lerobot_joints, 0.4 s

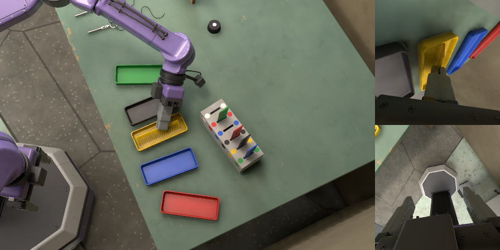R joints 137 28 75 113 100 101 -134, 357 -35 216, 0 0 -100, 0 -100 0, 94. L joints 99 45 59 68 3 -82 -136, 583 200 31, -10 -76 -64, 41 -62 67, 2. Torso joints 653. Camera 694 -160 1098, -4 33 -94, 99 15 1
{"right_j1.pos": 137.1, "right_j2.pos": 27.7, "right_j3.pos": 75.1, "right_j4.pos": 112.5, "right_j5.pos": 100.1, "right_j6.pos": 101.1, "right_j7.pos": -134.4, "right_grip.pos": 100, "left_j1.pos": 99.0, "left_j2.pos": 44.7, "left_j3.pos": 59.5, "left_j4.pos": 67.7, "left_j5.pos": 3.1, "left_j6.pos": -82.1, "left_j7.pos": -136.1, "left_grip.pos": 2, "t1.pos": 653.1}

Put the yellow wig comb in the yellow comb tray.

{"right_j1.pos": 137.6, "right_j2.pos": 30.2, "right_j3.pos": 74.4, "right_j4.pos": 114.1, "right_j5.pos": 99.7, "right_j6.pos": 101.5, "right_j7.pos": -135.5, "right_grip.pos": 100, "left_j1.pos": 98.9, "left_j2.pos": 44.7, "left_j3.pos": 59.4, "left_j4.pos": 67.7, "left_j5.pos": 3.0, "left_j6.pos": -82.0, "left_j7.pos": -136.3, "left_grip.pos": 15, "t1.pos": 653.1}
